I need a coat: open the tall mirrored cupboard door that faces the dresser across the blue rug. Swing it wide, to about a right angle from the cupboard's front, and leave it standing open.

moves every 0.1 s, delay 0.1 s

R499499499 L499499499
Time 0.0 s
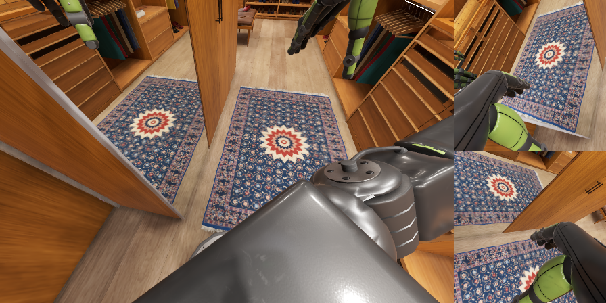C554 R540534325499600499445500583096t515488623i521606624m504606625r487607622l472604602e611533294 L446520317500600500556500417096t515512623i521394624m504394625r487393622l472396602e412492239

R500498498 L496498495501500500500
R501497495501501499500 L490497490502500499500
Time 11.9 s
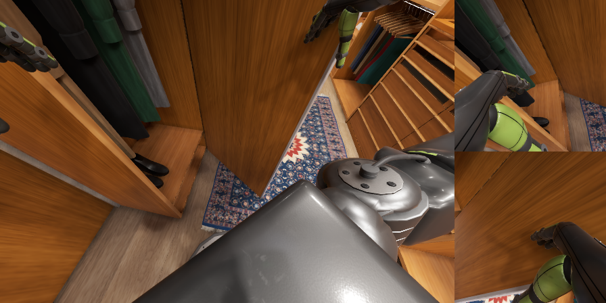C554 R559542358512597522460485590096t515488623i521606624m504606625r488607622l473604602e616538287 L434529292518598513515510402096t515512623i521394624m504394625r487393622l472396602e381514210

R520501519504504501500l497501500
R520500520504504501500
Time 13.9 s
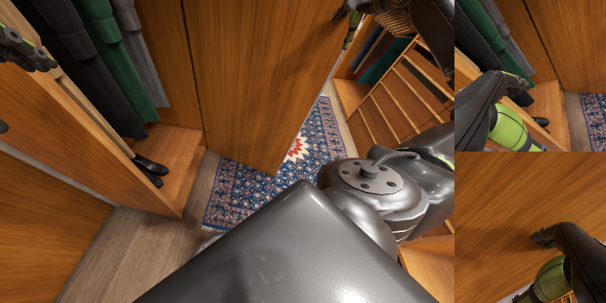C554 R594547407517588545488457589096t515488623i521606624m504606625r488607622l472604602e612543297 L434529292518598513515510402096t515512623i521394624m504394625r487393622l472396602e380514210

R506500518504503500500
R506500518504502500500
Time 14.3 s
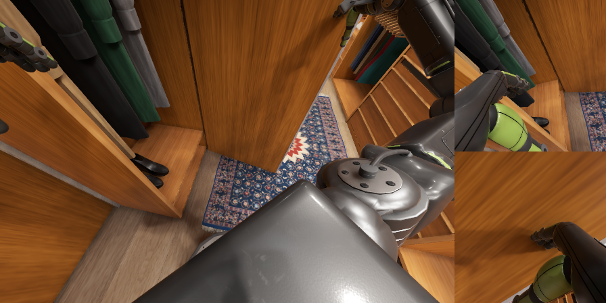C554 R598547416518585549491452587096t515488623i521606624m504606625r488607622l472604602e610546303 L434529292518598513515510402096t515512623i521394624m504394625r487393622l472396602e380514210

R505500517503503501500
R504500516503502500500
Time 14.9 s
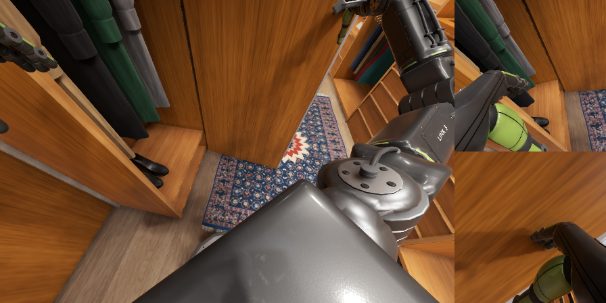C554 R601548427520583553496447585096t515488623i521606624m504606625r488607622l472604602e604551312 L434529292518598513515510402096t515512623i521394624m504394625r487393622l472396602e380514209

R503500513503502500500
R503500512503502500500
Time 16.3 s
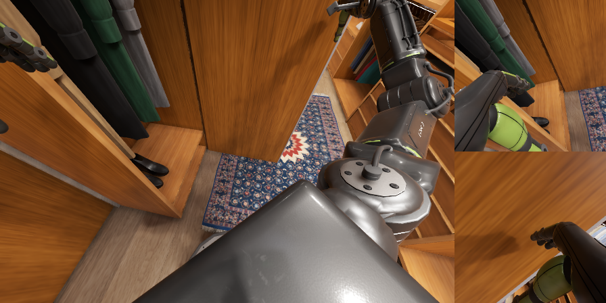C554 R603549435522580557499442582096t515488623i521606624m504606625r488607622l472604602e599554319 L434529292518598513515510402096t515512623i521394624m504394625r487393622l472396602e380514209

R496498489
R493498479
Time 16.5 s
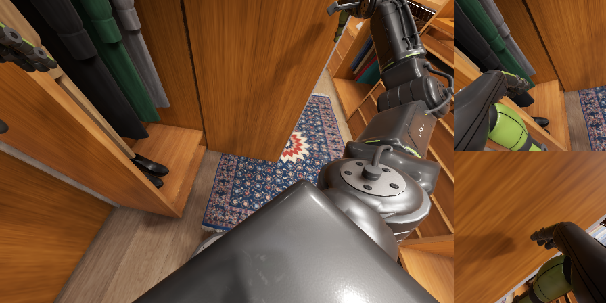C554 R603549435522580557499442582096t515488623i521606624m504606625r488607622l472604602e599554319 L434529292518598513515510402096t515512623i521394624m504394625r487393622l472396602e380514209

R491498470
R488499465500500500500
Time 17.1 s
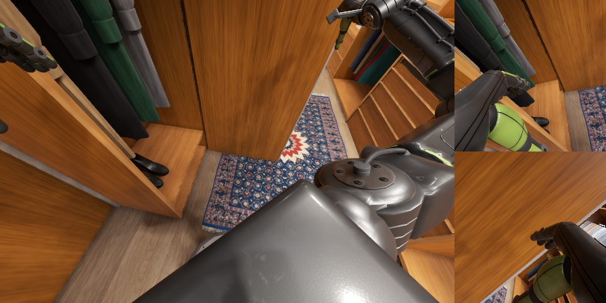C554 R597549417522579557499442581096t515488623i521606624m504606625r488607622l472604602e611543300 L434529292518598513515510402096t515512623i521394624m504394625r487393622l472396602e380514210

R496500489
hold
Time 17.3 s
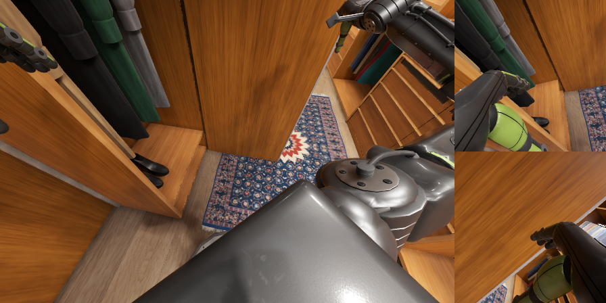C554 R596550413522579557499442581096t515488623i521606624m504606625r488607622l472604602e613542296 L434529292518598513515510402096t515512623i521394624m504394625r487393622l472396602e380514210

R499498499
hold
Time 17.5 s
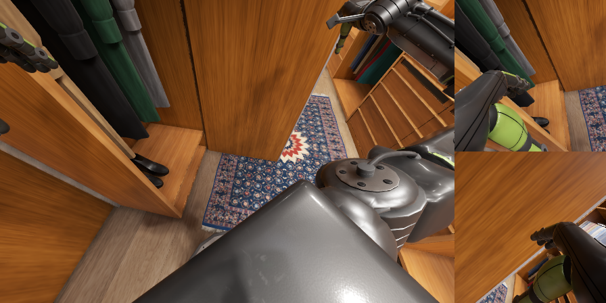C554 R595550412522580557499442582096t515488623i521606624m504606625r488607622l472604602e613541295 L434529292518598513515510402096t515512623i521394624m504394625r487393622l472396602e380514210

hold
hold
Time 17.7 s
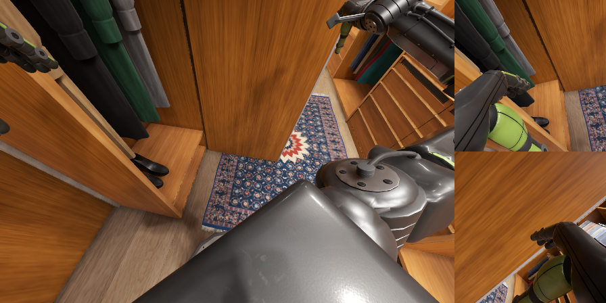C554 R595550412522580556499442582096t515488623i521606624m504606625r488607622l472604602e613541295 L434529292518598513515510402096t515512623i521394624m504394625r487393622l472396602e380514210

hold
hold
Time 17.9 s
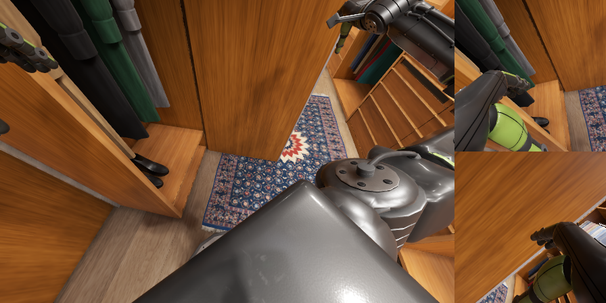C554 R595550412522580556499442582096t515488623i521606624m504606625r488607622l472604602e613541295 L434529292518598513515510402096t515512623i521394624m504394625r487393622l472396602e380514210

hold
hold
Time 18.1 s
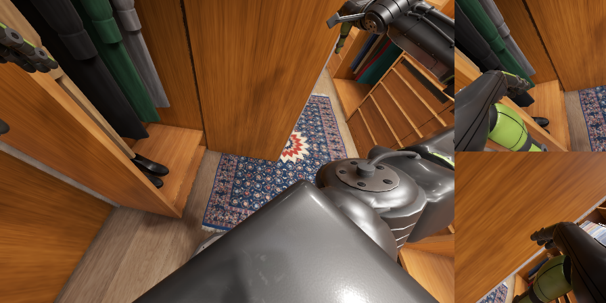C554 R595550412522580556499442582096t515488623i521606624m504606625r488607622l472604602e613542295 L434529292518598513515510402096t515512623i521394624m504394625r487393622l472396602e380514210

hold
hold
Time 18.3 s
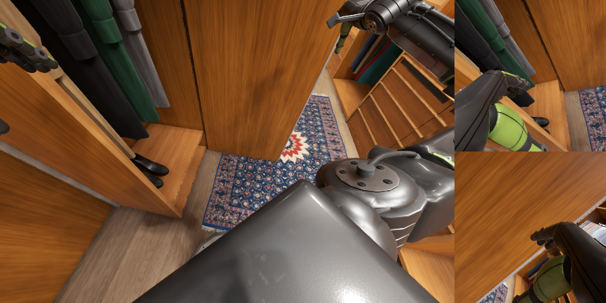C554 R595550412522580556499442582096t515488623i521606624m504606625r488607622l472604602e613542295 L434529292518598513515510402096t515512623i521394624m504394625r487393622l472396602e380514210

done
